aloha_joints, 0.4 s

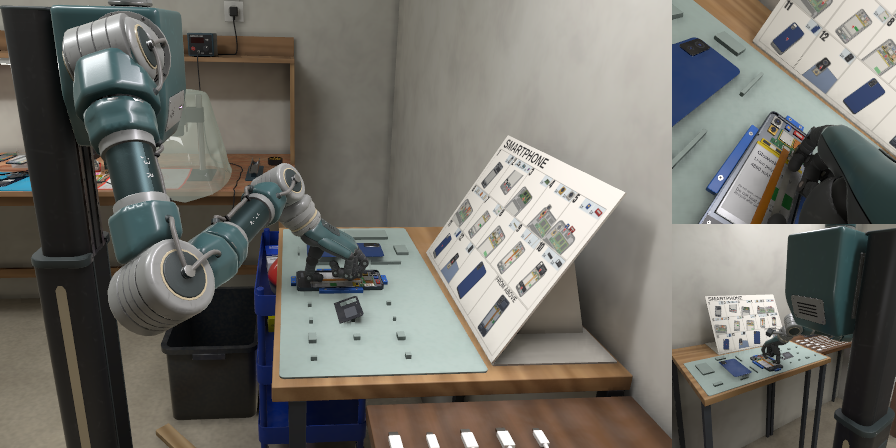R joints 18 40 -58 129 4 -82 65, 393 -56 859, 1 5 -100, 100 3 1, 28, tips 16 17 107, 16 76 107, 6 44 74, -10 40 66, -22 39 59. Torso joints 765. Base. Camera 308 -979 1306, 9 94 -33, 100 -8 2
[0.309, 0.699, -1.004, 2.247, 0.065, -1.427, 1.143, 0.29, 0.016, 0.017, 0.107, 0.016, 0.076, 0.107, 0.006, 0.044, 0.074, -0.010, 0.040, 0.066, -0.022, 0.039, 0.059, 0.765, 0.000, 0.000, 0.000]

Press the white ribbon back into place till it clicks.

[0.302, 0.689, -1.001, 2.237, 0.057, -1.437, 1.158, 0.29, 0.016, 0.018, 0.107, 0.016, 0.076, 0.107, 0.006, 0.044, 0.075, -0.010, 0.040, 0.066, -0.021, 0.039, 0.059, 0.765, 0.000, 0.000, 0.000]
